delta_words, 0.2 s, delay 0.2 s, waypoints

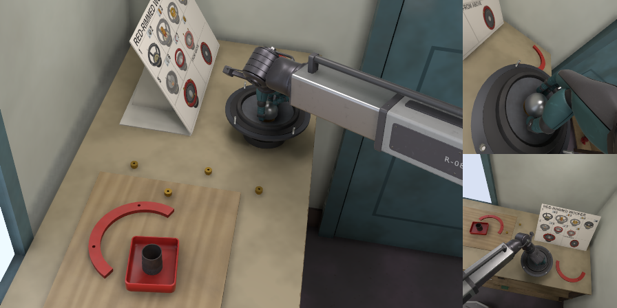R 156 967 1170, 1 100 -1, 45 0 89, 56, tips 15 12 122, 24 83 123, 6 83 123, -8 32 76, -18 32 67. Base. Camera 1059, 5 70 72, 100 -7 0

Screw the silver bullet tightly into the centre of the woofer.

R right 0 ccw 51 tipleft 1 open 1t500500500i500501500m500501500r500500501l500500504 B500500500
